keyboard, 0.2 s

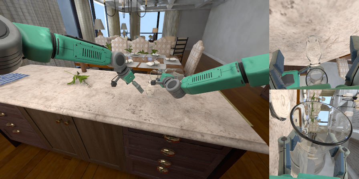R 163 260 637, -17 6 98, 16 -98 9, 53. L 1 302 538, 42 85 32, -62 0 79, 116. Base. Head 0 30. Camera 406, 0 51 86, 100 0 0

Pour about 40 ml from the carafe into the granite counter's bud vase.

R> x10
